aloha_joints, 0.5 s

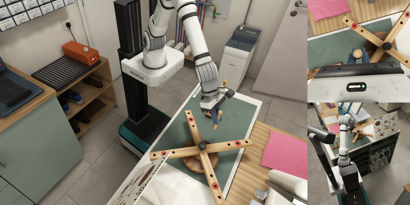R joints 27 28 103 22 28 -43, 620 -244 158, 42 -1 -91, -4 -100 0, 15. Torso joints 548. Base. Camera 783 -826 820, -47 52 -71, 76 65 -2
[0.477, 0.486, 1.799, 0.392, 0.491, -0.754, 0.14, 0.548, 0.000, 0.000, 0.000]

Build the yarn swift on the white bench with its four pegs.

[0.562, 0.702, 1.369, 0.239, 0.666, -0.509, 0.00, 0.548, 0.000, 0.000, 0.000]
